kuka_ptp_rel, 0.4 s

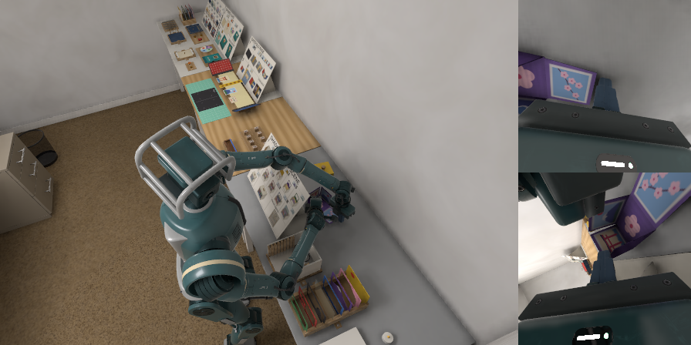R joints 38 -4 -55 67 -119 37 53, 500 213 93, 27 85 -46, -14 -44 -89, 0. L joints 79 10 -116 41 -72 57 55, 608 124 21, 7 -9 -99, 44 -89 11, 0. Torso joints 449. Base. Camera 169 -608 1297, 7 65 -75, 98 -17 -6

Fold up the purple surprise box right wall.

R: GRIP(0.4)
L: PTP_REL {A1 -0.14, A2 -0.20, A3 0.08, A4 -0.50, A5 0.08, A6 0.09, A7 -0.29}
L: GRIP(0.4)
